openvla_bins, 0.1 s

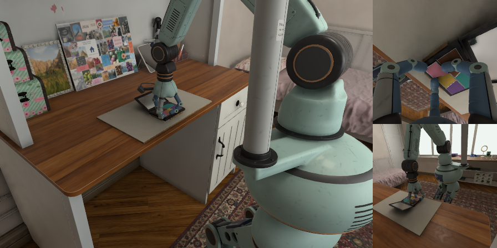R -85 -38 1009, -4 86 51, 26 -49 83, 32, tips 0 -25 132, 20 11 133, -21 12 133. Base. Camera 515, 5 -85 -52

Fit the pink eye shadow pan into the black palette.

128 128 128 128 128 128 30 128 126 129 130 129 129 126 129 129 128 128 128
